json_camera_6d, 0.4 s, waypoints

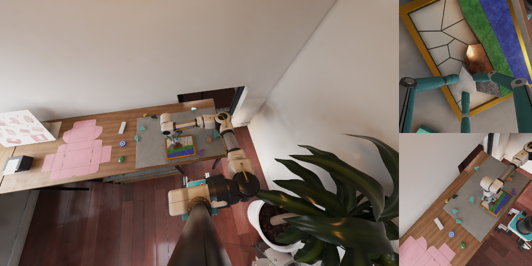R -211 66 1132, 3 52 85, -71 61 -35, 27, tips 0 -19 199, 18 10 199, -17 10 199. Base. Camera 1971, 0 -40 -92
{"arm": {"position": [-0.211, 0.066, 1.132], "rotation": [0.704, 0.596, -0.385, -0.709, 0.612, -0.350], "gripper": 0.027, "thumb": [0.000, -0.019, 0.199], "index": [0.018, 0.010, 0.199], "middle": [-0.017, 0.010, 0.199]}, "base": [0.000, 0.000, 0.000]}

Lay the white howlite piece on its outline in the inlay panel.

{"arm": {"position": [-0.213, 0.071, 1.139], "rotation": [0.677, 0.641, -0.362, -0.730, 0.647, -0.219], "gripper": 0.012, "thumb": [0.000, -0.010, 0.196], "index": [0.002, 0.002, 0.193], "middle": [-0.003, 0.005, 0.195]}, "base": [0.000, 0.000, 0.000]}
